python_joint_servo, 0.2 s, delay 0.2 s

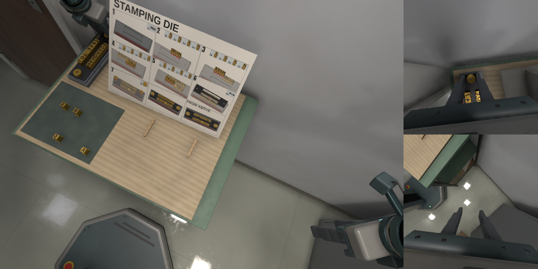R joints 98 74 -90 110 95 -96 -2, 511 -475 205, 0 1 -100, 61 -79 0, 50. L joints 91 41 -108 69 87 -59 35, 798 378 57, 29 2 -96, 6 -100 0, 32. Torso joints 737. Base. Camera 381 -155 717, 35 7 -94, 46 -88 10
right.servo_j([1.713, 1.300, -1.565, 1.915, 1.657, -1.683, -0.041])
right.gripper.move(0.050)
left.servo_j([1.585, 0.710, -1.885, 1.207, 1.518, -1.036, 0.607])
left.gripper.move(0.032)
torso.move(0.737)
base.move(0.000, 0.000, 0.000)

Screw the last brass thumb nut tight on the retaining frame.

right.servo_j([1.712, 1.301, -1.563, 1.916, 1.657, -1.684, -0.040])
left.servo_j([1.606, 0.627, -1.936, 1.173, 1.442, -1.147, 1.237])
left.gripper.move(0.000)
